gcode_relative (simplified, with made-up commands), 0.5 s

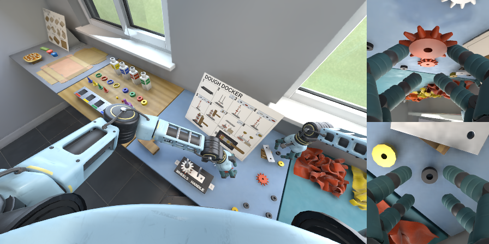R 418 -513 44, 0 -2 -100, 95 33 0, 32, tips 18 -25 131, 19 24 131, -19 25 131, -19 -24 131. L 299 -208 88, -7 -57 -82, 99 -13 0, 39, tips 18 28 131, 19 -28 131, -19 -15 128, -19 15 128. Base. Camera 125 1 702, 56 4 -83, 6 -100 0

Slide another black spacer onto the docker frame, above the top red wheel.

T1 G91 G1 X0.0 Y0.0 Z0.0 A0.0 B0.0 C0.0 S31.7
T2 G91 G1 X20.9 Y117.6 Z87.9 A-0.1 B0.0 C-5.5 S24.2
T2 M100 (thumb) 0.0 -5.9 -2.0
T2 M100 (index) 0.0 8.7 -3.9
T2 M100 (middle) 0.0 8.1 -3.1
T2 M100 (ring) 0.0 -8.1 -3.1
